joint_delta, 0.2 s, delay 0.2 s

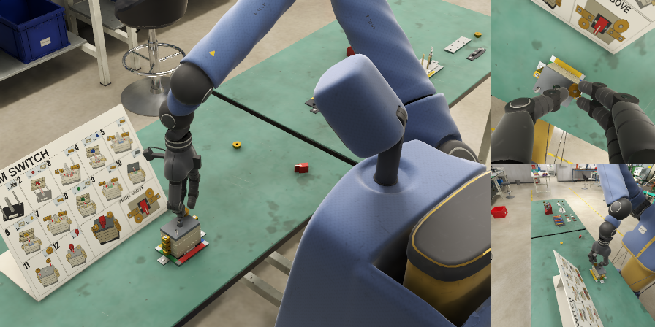R joints 133 11 -118 123 -51 26 -102, 554 74 112, 0 1 -100, 54 -84 -1, 13, tips 0 -19 177, 15 17 178, -15 17 178. Torso joints 559. Base. Camera -477 835 1236, 57 -54 -62, -69 -73 0

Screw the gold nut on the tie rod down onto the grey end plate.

R483501510497481494694494t500504499i500496499m500498499 B500500500
